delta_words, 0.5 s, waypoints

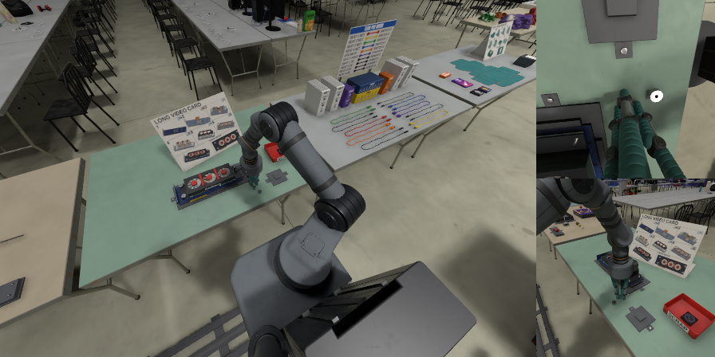R -75 780 532, 0 100 0, 92 -1 -39, 19. Base. Camera 797, 0 81 59, 100 0 0

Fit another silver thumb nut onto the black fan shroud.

R left 4 up 35 away 4 ccw 11 close 10
